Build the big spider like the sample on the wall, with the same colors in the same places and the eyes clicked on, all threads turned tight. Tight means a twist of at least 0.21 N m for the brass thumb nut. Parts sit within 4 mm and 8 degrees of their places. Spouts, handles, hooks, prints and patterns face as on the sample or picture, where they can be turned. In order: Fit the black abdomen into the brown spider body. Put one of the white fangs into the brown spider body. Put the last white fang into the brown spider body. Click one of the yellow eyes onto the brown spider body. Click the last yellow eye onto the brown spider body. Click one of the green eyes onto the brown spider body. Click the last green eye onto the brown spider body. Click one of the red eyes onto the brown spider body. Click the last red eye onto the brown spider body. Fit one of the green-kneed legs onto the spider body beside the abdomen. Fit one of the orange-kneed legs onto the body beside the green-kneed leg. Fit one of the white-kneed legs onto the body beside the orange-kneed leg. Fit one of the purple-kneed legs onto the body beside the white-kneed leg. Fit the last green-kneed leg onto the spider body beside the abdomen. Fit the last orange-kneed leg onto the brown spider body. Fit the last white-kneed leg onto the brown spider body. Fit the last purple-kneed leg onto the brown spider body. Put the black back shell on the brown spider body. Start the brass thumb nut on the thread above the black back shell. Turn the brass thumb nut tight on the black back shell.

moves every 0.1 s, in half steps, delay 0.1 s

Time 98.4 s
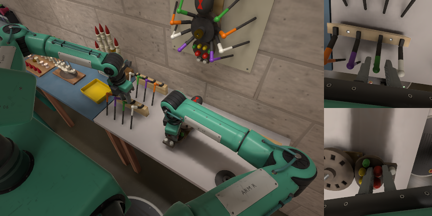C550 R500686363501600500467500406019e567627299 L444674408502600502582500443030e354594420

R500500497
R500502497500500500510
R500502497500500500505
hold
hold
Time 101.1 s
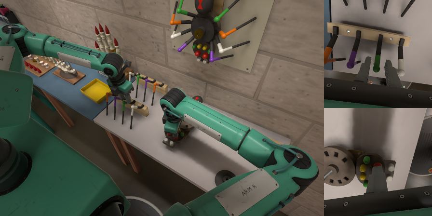C550 R500682363501600501467501406000e567626299 L443674408502600502582500443030e354594420

R502512497 L502508501
R502496497 L502518501
R509482491 L500530500
R519470480 L500536497
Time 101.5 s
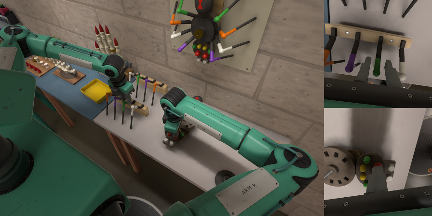C550 R500682363500600500467500406000e567626299 L444677408502600502582500443030e355595421

R541480456 L500538497
R565500436502500501540 L501536498
R583516421499500502540 L503528500
R590522414500500500540 L501520498500500500470
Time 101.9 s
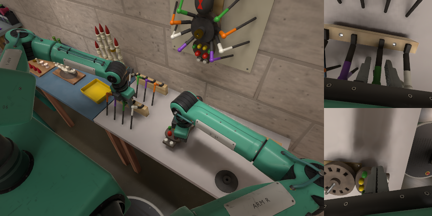C550 R510680353500600500467500406012e573623288 L444685408502600502582500443030e356599421

R593524414500500500525
R591524413e520484369 L498498499
R591524413 L498484499
R588524418 L500470497e501482498
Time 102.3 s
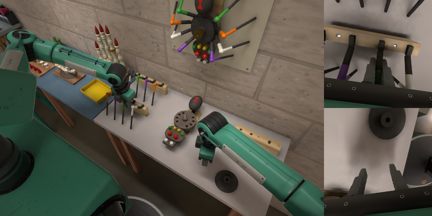C550 R530685335500600500467500406048e579622260 L444687408502600502582500443011e356600421

R575526428 L500460497500498500500
R562528441 L501454498500492500500
R537526465 L506444492500472500500
R516524484 L517434483500450500500
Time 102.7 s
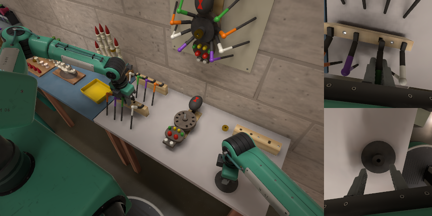C550 R546691321499600500467500406048e578619236 L444678408502600502585500447011e355596421

R503514495 L542430469500436500500e550464506
L565436458500432500500e577462508
R498500499 L590446456500428500500e606464507
L605460459498428499500e620468500
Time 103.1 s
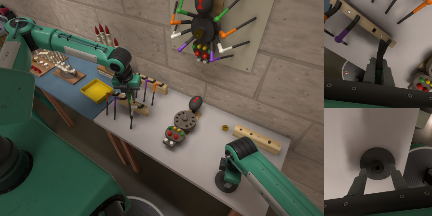C550 R547694320500600500467500406048e578619234 L455664401500600503600500491011e364589422

L608472459498428499500
L603484458500426497500
L588498455501426498500
L581512455501430498500e599502482
